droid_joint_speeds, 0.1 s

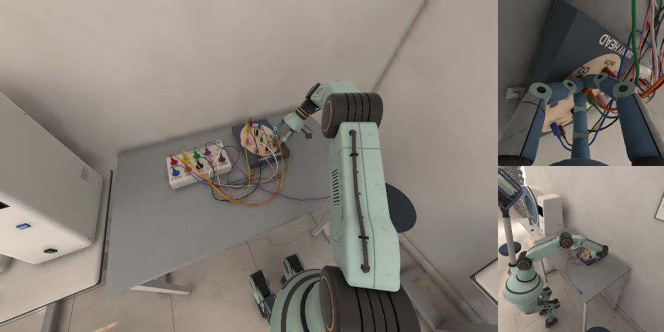R joints 29 51 59 38 85 -132, 546 -161 60, 1 63 -78, -1 78 63, 3, tips 0 -5 144, 11 5 146, -11 5 146. Torso joints 208. Base. Head -22 52. Camera 45 182 629, 57 -23 -79, -37 -93 0

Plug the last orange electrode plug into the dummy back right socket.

[0.00, 0.00, 0.00, 0.00, 0.00, 0.00, 0.96, 0.000, 0.000, 0.000, 0.000, 0.000, 0.000, 0.000, 0.000, 0.000, 0.000, 0.000, 0.000, 0.00, 0.00, 0.00]
